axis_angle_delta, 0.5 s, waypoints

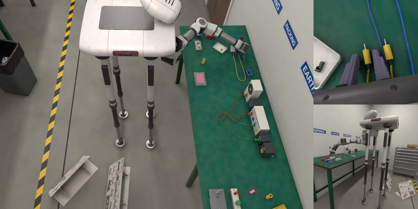R 787 327 816, -1 65 -76, 100 2 1, 26. Base. Camera 96 -1126 2375, 3 51 -86, 100 -1 3

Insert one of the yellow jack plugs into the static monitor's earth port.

position: 0.0 0.0 -0.2; rotation: -0.97 0.21 -0.11 0.4; gripper: 0.0
base: 0.0 0.0 0.0
